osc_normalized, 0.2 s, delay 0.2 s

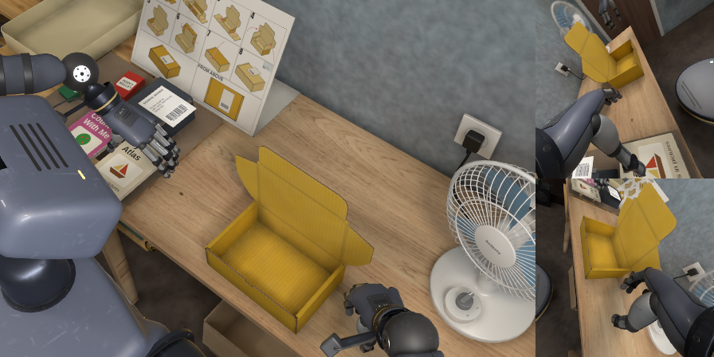R 390 -251 144, 0 0 -100, 64 77 0, 50, tips 15 14 124, 23 80 125, 7 79 125, -10 40 66, -21 39 59. L 404 308 124, 0 -3 -100, -24 97 -3, 96, tips 15 26 116, 21 -116 118, 4 -116 120, -12 -116 116, -28 -114 96. Base. Camera -30 -393 1116, 46 38 -80, 64 -77 1

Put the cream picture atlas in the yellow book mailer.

[0.000, 0.000, 0.000, 0.000, 0.000, 0.000, -0.06, 0.000, 0.000, 0.000, 0.000, 0.000, 0.000, 0.000, 0.000, 0.000, 0.000, 0.000, 0.000, 0.000, 0.000, 0.000, -0.002, 0.132, -0.137, -0.006, -0.005, -0.101, -1.00, 0.000, -0.014, 0.005, -0.003, 0.002, 0.003, 0.000, -0.007, 0.001, 0.000, 0.000, 0.000, 0.000, 0.000, 0.000, 0.000, 0.000, 0.000]
